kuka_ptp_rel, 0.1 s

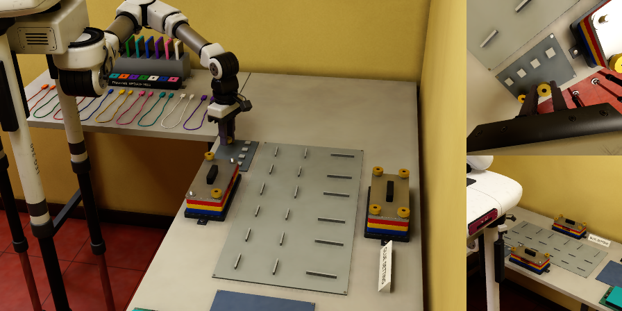R joints -85 102 100 130 87 75 -17, 581 131 58, 0 0 -100, -46 -89 0, 24. Torso joints 629. Base. Camera 827 -1415 929, -13 85 -51, 99 12 -4

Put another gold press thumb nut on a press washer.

PTP_REL {A1 1.39, A2 0.52, A3 -0.63, A4 0.28, A5 -0.78, A6 -0.29, A7 -11.81}
GRIP(0.0)
